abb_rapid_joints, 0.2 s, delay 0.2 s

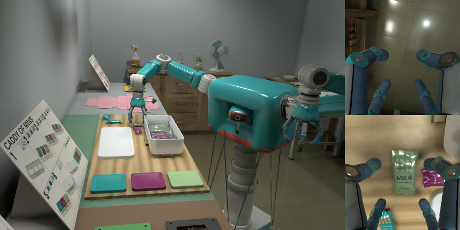R joints 99 89 -96 107 104 -76 21, 448 -412 831, 0 0 -100, 98 22 0, 81, tips 0 -47 123, 47 0 123, 0 47 123, -48 0 123. L joints 96 110 -65 116 -63 104 -116, 335 443 990, 0 0 -100, -85 -52 0, 57, tips 0 35 123, 35 0 123, 0 -35 123, -35 0 123. Torso joints 285. Base. Camera 1209 865 1323, -59 -75 -30, -80 60 5
T_ROB_R: MoveAbsJ [98.6,89.4,-96.1,106.5,103.8,-76.1,21.4], vmax, fine, tool0;
T_ROB_R: g_MoveTo 81.3;
T_ROB_R: Set_thumb [0.0,-47.5,123.4];
T_ROB_R: Set_index [47.3,0.0,123.3];
T_ROB_R: Set_middle [0.0,47.3,123.0];
T_ROB_R: Set_ring [-47.8,0.0,123.4];
T_ROB_L: MoveAbsJ [95.6,109.8,-64.6,116.3,-62.7,103.7,-115.8], vmax, fine, tool0;
T_ROB_L: g_MoveTo 56.6;
T_ROB_L: Set_thumb [0.0,34.9,123.1];
T_ROB_L: Set_index [35.0,0.0,123.0];
T_ROB_L: Set_middle [0.0,-35.1,122.9];
T_ROB_L: Set_ring [-35.3,0.0,123.4];
Set_torso [285.2];
Set_base [0.0,0.0,0.0];

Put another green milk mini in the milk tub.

T_ROB_R: MoveAbsJ [95.3,87.5,-97.0,105.9,101.5,-72.5,21.7], vmax, fine, tool0;
T_ROB_R: g_MoveTo 81.6;
T_ROB_R: Set_thumb [0.0,-47.6,123.4];
T_ROB_R: Set_index [48.2,0.0,123.2];
T_ROB_R: Set_middle [0.0,47.6,123.0];
T_ROB_R: Set_ring [-48.1,0.0,123.4];
T_ROB_L: g_MoveTo 56.5;
T_ROB_L: Set_thumb [0.0,34.4,123.1];
T_ROB_L: Set_index [35.1,0.0,123.0];
T_ROB_L: Set_middle [0.0,-35.5,123.7];
T_ROB_L: Set_ring [-34.9,0.0,123.3];
